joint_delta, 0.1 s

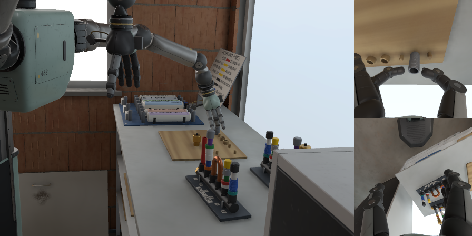R joints 141 25 -103 127 -68 43 104, 361 -65 360, 0 0 -100, 0 100 0, 126, tips 0 -75 145, 23 74 147, 0 74 147, -23 74 147. L joints 92 69 -123 51 -44 23 3, 559 708 53, 34 0 -94, -14 99 -5, 32, tips 0 26 129, 23 -103 129, 0 -24 130, -23 -102 129. Torso joints 800. Base. Camera 711 -1074 573, -18 95 -27, 98 20 4

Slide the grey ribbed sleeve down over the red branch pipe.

R500500500501500500501500 L482496505496515501506501t500500500i500500500m500500500r500500500 B500500500
